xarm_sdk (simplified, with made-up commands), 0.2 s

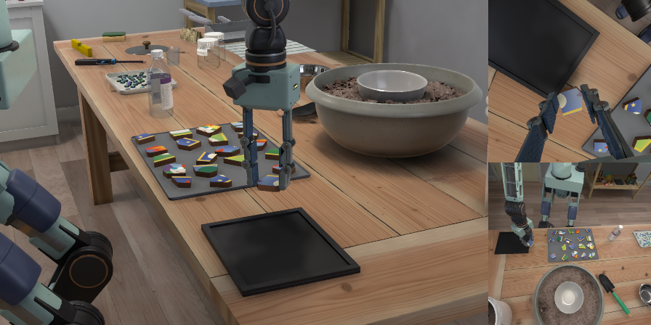R 504 -136 76, 0 0 -100, -87 49 0, 42. Base. Camera 358 -1178 510, 9 93 -37, 99 -11 -3
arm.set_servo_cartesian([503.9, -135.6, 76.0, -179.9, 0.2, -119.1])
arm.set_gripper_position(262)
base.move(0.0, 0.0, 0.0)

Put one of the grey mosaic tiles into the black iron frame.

arm.set_servo_cartesian([504.8, -160.6, 69.9, -179.9, 0.3, -102.1])
arm.set_gripper_position(233)
